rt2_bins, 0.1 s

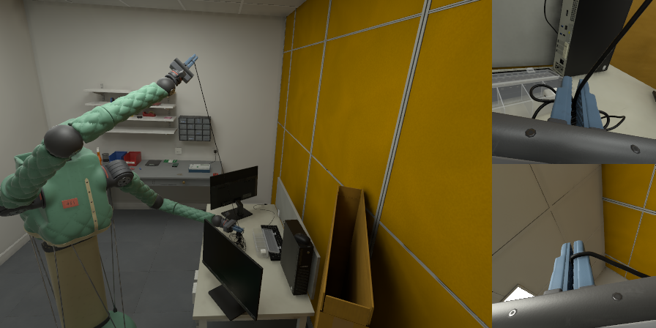R 457 516 1281, 13 74 66, 51 53 -68, 3. L 501 877 152, 98 17 -2, 17 -98 -1, 8. Camera 1577 -397 1236, -60 73 -33, 76 65 4

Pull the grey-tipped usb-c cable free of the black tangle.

0 127 128 117 128 128 128 255 127 128 121 127 137 124 235
